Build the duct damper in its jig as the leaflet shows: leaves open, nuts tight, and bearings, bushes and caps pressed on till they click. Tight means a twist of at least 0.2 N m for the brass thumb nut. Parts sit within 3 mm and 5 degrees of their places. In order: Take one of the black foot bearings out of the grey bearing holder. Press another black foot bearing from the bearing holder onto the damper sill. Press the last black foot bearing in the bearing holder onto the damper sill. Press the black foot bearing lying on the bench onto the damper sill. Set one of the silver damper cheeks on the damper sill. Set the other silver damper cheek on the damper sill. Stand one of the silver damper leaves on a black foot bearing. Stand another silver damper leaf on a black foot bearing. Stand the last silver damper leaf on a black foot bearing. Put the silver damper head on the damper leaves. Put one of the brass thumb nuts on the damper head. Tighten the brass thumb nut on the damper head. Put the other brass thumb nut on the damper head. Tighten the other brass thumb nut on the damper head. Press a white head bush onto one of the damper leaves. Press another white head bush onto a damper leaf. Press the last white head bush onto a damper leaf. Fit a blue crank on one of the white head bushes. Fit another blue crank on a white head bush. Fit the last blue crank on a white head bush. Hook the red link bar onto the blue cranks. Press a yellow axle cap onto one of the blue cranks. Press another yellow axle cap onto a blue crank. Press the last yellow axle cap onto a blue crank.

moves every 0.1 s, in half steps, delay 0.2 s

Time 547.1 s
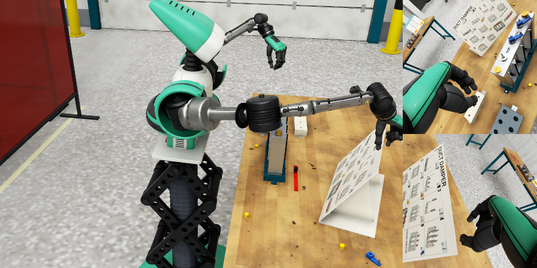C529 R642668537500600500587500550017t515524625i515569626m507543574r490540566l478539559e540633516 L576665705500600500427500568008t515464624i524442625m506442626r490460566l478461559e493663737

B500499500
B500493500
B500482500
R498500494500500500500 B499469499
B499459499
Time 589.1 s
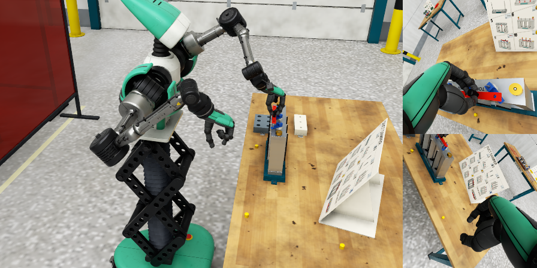C529 R509665531500600500591500542014t515526624i515567625m506544574r490540566l479539559e424669527 L568687630502600506408504461008t515465624i524443626m505443626r490457556l478459551e527614696

L500504500
L500506500
L500506503
L500504503
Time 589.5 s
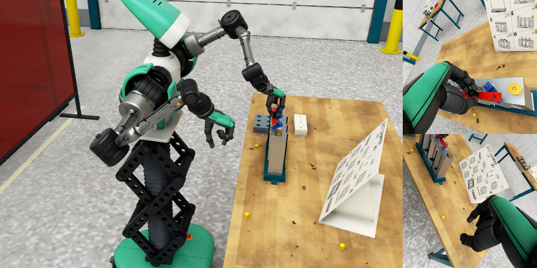C529 R509665531500600500591500542014t515526624i515567625m506544574r490540566l479539559e424669527 L569688629502600506408504461008t515465624i524443626m505443626r490457556l478459551e529616697

L500504503
L500506500
L500498500t502490497m500504498
hold
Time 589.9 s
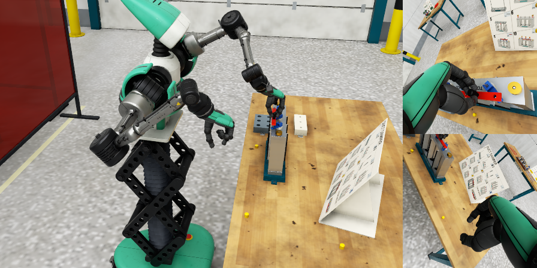C529 R509665531500600500591500542014t515526624i515567625m506544574r490540566l479539559e424669527 L568689630502600506408504461007t515465624i524443626m505443625r490457556l478459551e529617697

hold
hold
hold
hold
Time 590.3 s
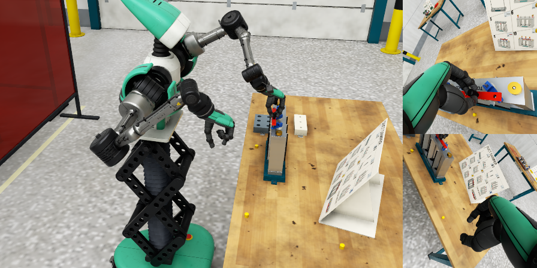C529 R509665531500600500591500542014t515526624i515567625m506544574r490540566l479539559e424669527 L568689630502600506408504461008t515465624i524443626m505443625r490457556l478459551e529616697

hold
L500496503
L498494501
L500488500
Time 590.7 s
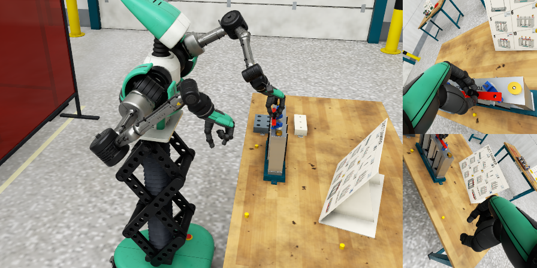C529 R509665531500600500591500542014t515526624i515567625m506544574r490540566l479539559e424669527 L568689630502600506408504461008t515465624i524443626m505443625r490457556l478459551e529616697

L500482500
L500480500
L500482500
L500486500
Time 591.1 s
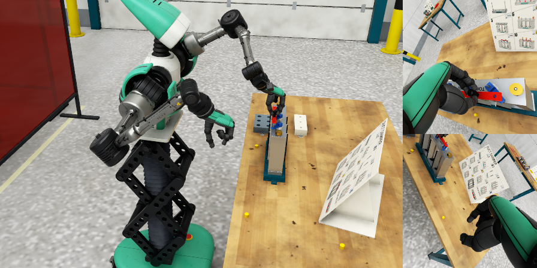C529 R509665531500600500591500542014t515526624i515567625m506544574r490540566l479539559e424669527 L569686630502600506408504461008t515465624i524443626m505443625r490457556l478459551e528615698

L500490500
hold
hold
hold
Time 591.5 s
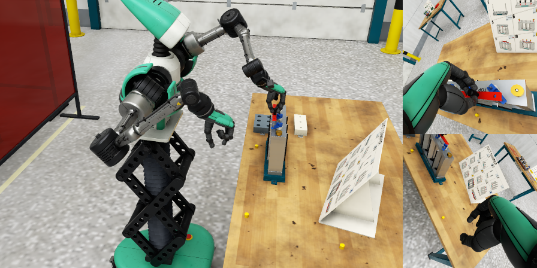C529 R509665531500600500591500542014t515526624i515567625m506544574r490540566l479539559e424669527 L569684630502600506408504461008t515465624i524443626m505443625r490457556l478459551e528615698

L498500501502500499500i498507497
L497502500503500500500
L497504500503500500500
L497506500503500500500
L498506501
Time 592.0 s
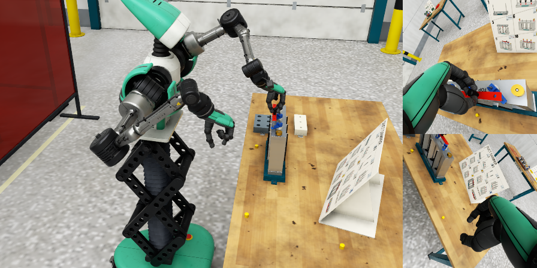C529 R509665531500600500591500542014t515526624i515567625m506544574r490540566l479539559e424669527 L568684630502600507408505461008t515465624i524443625m505443625r490457556l478459551e528615697

L500506500503500500500
L500506500
L499506498
L500504500
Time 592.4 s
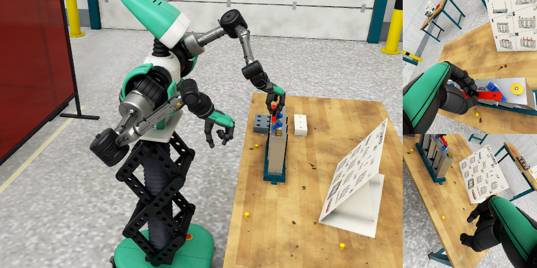C529 R509665531500600500591500542014t515526624i515567625m506544574r490540566l479539559e424669527 L568686630502600509408505461008t515465624i524443625m505443625r490457556l478459551e528616696

L500504500
L500506500
L500506500
L500504500
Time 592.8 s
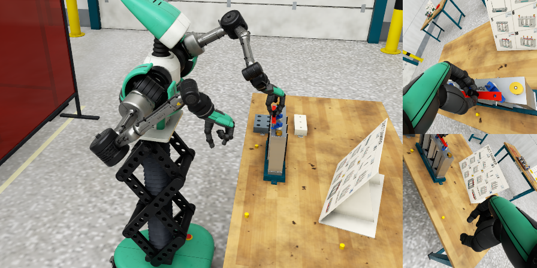C529 R509665531500600500591500542014t515526624i515567625m506544574r490540566l479539559e424669527 L568687630502600509408505461008t515465624i524443625m505443625r490457556l478459551e529616696

L500504500
L500504500
L502504499
L500504500
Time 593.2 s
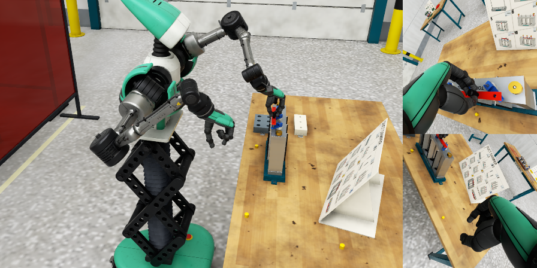C529 R509665531500600500591500542014t515526624i515567625m506544574r490540566l479539559e424669527 L568688629502600509408505461008t515465624i524443625m505443625r490457556l478459551e529617696

L498506501
L498508501
L498508501
L498506501
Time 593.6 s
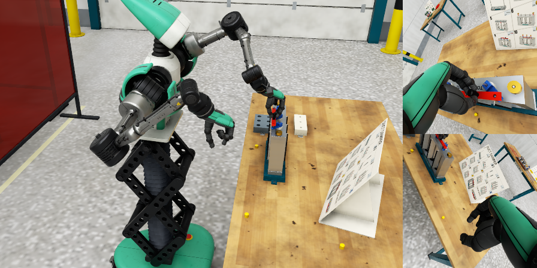C529 R509665531500600500591500542014t515526624i515567625m506544574r490540566l479539559e424669527 L568690629502600509408505461008t515465624i524443625m505443625r490457556l478459551e529618695

L498504501
L498502501
hold
hold
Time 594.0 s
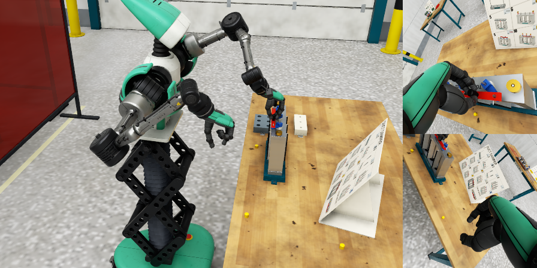C529 R509665531500600500591500542014t515526624i515567625m506544574r490540566l479539559e424669527 L568691630502600509408505461008t515465624i524443625m505443625r490457556l478459551e529618695

hold
L500500500
L502500499
hold
L502498499
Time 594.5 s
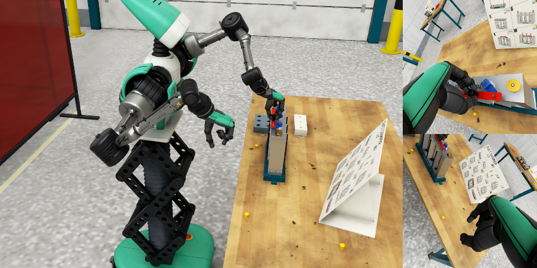C529 R509665531500600500591500542014t515526624i515567625m506544574r490540566l479539559e424669527 L568691630502600509408505461008t515465624i524443625m505443625r490457556l478459551e529618695

hold
hold
Lt500490497
L500498500
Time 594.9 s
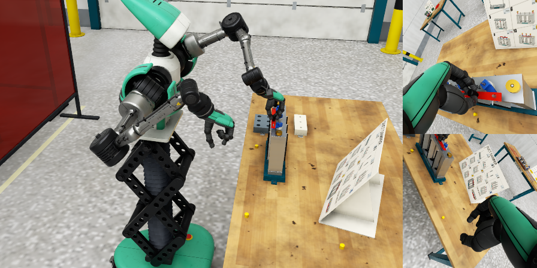C529 R509665531500600500591500542014t515526624i515567625m506544574r490540566l479539559e424669527 L568691629502600509408505461008t515465624i524443625m505443625r490457556l478459551e529618695

Lt500492498i499505499m500503499
Lt501497500i500502500m500501500
L500500500t501500500i500499500m500499500
Lt500501500
Lt500502499i500498499m500498499
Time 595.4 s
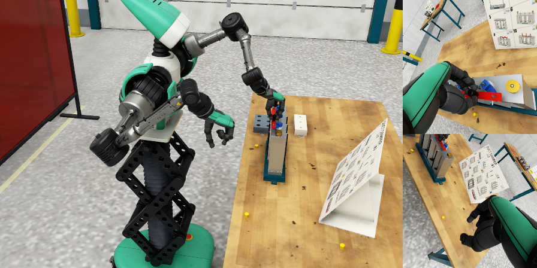C529 R509665531500600500591500542014t515526624i515567625m506544574r490540566l479539559e424669527 L568691629502600509408505461009t515466624i524442626m505442626r490457556l478459551e529618695

Lt500502500i500498500m500497500
Lt500503500i500497500m500497500
Lt500502500
Li500498500m500499500
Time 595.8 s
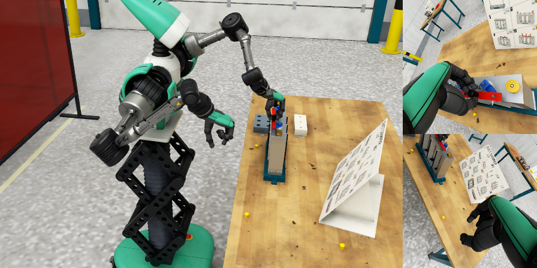C529 R509665531500600500591500542014t515526624i515567625m506544574r490540566l479539559e424669527 L568691629502600509408505461014t514469624i524440625m505440625r490457556l478459551e529618695

Lt501499500m500498500r500502504l500501504
Li500499500r500501504l500501503
Lm501499500r500501507l501502505
Lr500501505l501501504
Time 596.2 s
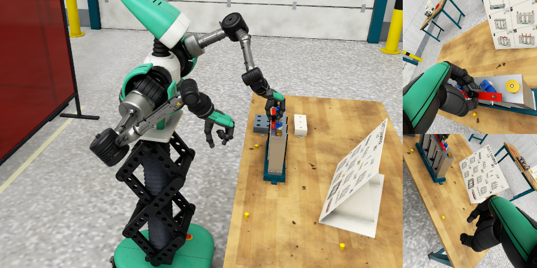C529 R509665531500600500591500542014t515526624i515567625m506544574r490540566l479539559e424669527 L568691629502600509408505461017t515469624i524438625m505437625r490459559l478460554e529618695

Lr500501505l501501504
Lt500501500r500500502
Lr500500501
hold
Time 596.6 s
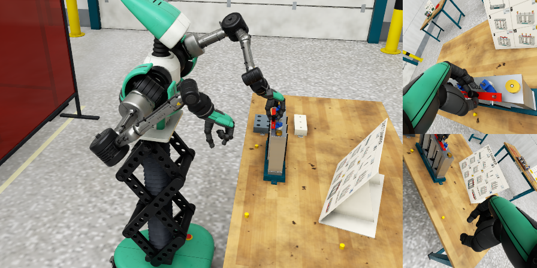C529 R509665531500600500591500542014t515526624i515567625m506544574r490540566l479539559e424669527 L568691629502600509408505461017t515469624i524437625m506437625r490460565l479461559e529618695

hold
Rt500496501i500506502m500500504
Rt499485502i500518502m499504521
Rt499472501i503526501m498527543
Rt500468498i506528498m498551544
Rt501477496i506520497m501555525
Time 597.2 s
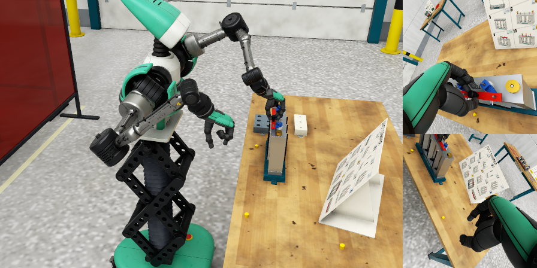C529 R509665531500600500591500542032t515516626i515581627m506545590r490540566l479539559e424669527 L568691629502600509408505461018t515470624i524437625m506437625r490460566l479461559e529618695

Ri505510497m502533505
Rm502516499
hold
hold
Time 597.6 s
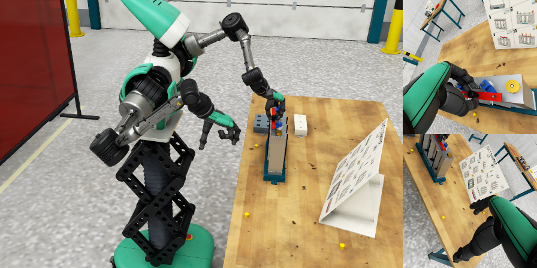C529 R509665531500600500591500542096t515488623i522603625m506602625r490540566l479539559e424669527 L568691629502600509408505461018t515470624i524437625m506437625r490460566l479461559e529618695

hold
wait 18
R509500506500496500500t500508502i501500500m500497501 L500492500
R518500511500490500500t500514502i501494500m500491501 L500482500e494488502
R534500522500482500500t499516501i501491499m500488500 L500468503500502500500e490480507
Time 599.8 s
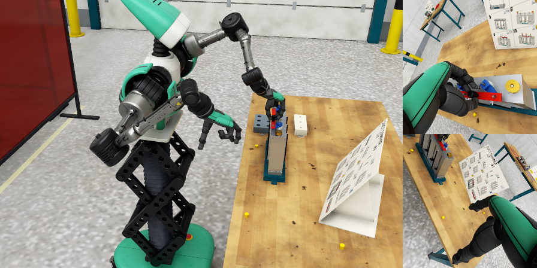C529 R509665531500600500591500542096t516488623i523601626m506606625r490540566l479539559e424668527 L568691629502600509408505461018t515470624i524437625m506437625r490460566l479461559e529618695

R550502533500474500500t499512500i500492499m500489500 L499458508
R560516537500466500500t500510499i500492499m500489499 L496452525500506500500
R564532539502460499500t500512500i500489500m500488500 L494454545498514501500
R556550535502456499500t500513500i500488500m500488500 L487462570498522501500
